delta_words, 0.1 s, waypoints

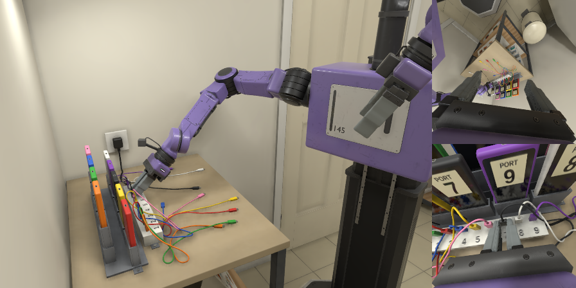R -270 508 885, -67 68 -31, -42 0 91, 15. L 277 185 560, -45 86 24, -47 0 -88, 94. Base. Camera 1343, -1 37 93, 100 3 0

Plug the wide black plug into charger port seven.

R down 17 away 1 tipright 1 close 15 L left 3 tipaway 0 B500500500
